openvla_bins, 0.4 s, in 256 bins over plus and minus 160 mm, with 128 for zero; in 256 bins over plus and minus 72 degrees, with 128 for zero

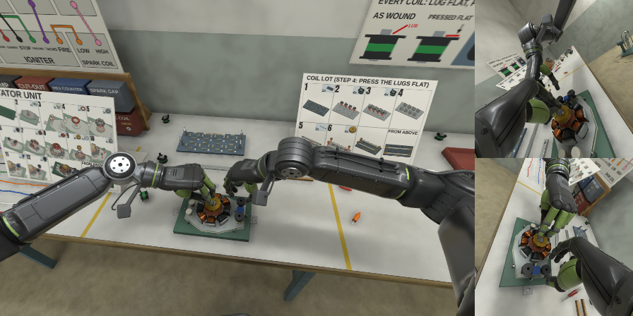R 10 102 579, -1 69 72, -85 -39 36, 33, tips 15 23 124, 23 71 125, 6 71 125, -10 41 66, -21 39 60. L -77 110 564, 47 58 66, -88 37 30, 0, tips 16 -47 123, 24 -51 126, 6 -47 124, -10 -42 58, -22 -41 53. Base. Head -6 46. Camera 1377, 0 -70 -72

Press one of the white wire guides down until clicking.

142 104 98 128 123 123 87 128 128 128 128 128 128 128 128 128 128 128 128 128 128 128 104 120 130 135 124 128 0 128 128 128 128 128 128 128 128 128 128 128 128 128 128 128 128 128 128 128 128
